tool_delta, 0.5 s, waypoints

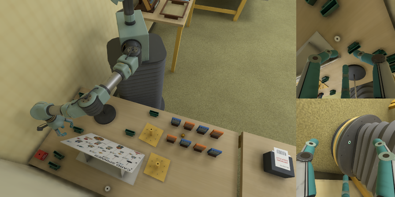R -80 1413 1232, 21 87 -44, -26 -39 -88, 142, tips 0 -82 147, 71 41 147, -71 41 147. L -533 927 363, 8 100 -3, -88 9 47, 45, tips 0 31 146, 26 -16 147, -26 -16 147. Base. Camera 1820, -1 85 53, 100 1 0

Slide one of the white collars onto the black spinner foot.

R500500500m500500500 L540477601502500482501t500501500i500500500m500500500 B500500500
